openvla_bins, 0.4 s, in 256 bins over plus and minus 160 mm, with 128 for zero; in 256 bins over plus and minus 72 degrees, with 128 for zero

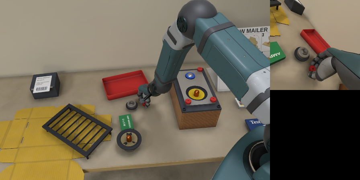R 47 62 1124, 3 72 69, -44 -61 66, 18, tips 15 30 125, 24 63 125, 7 63 126. Base. Camera 839, -3 -72 -69

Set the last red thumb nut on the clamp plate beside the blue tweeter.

128 128 128 128 128 128 6 129 135 127 128 126 127 127 126 127 128 128 128
